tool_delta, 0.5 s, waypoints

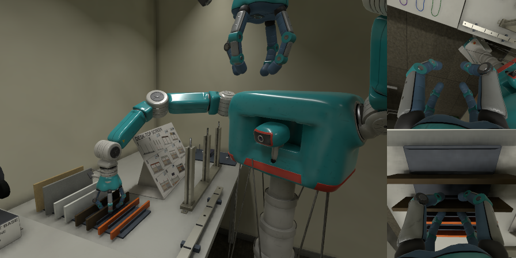R -294 438 698, -1 100 -1, 92 1 39, 38, tips 0 -26 123, 25 0 123, 0 25 123, -26 0 123. L 97 -36 350, 0 100 0, -66 0 75, 50, tips 0 31 123, 32 0 123, 0 -32 123, -32 0 123. Base. Camera 477, 1 19 98, 100 -3 0

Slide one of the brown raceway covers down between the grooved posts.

R500500500500500500477t500512499i488500500m500488499r512500499 L500500500500500500501t500500500i500500501m500500501r500500501 B500500500
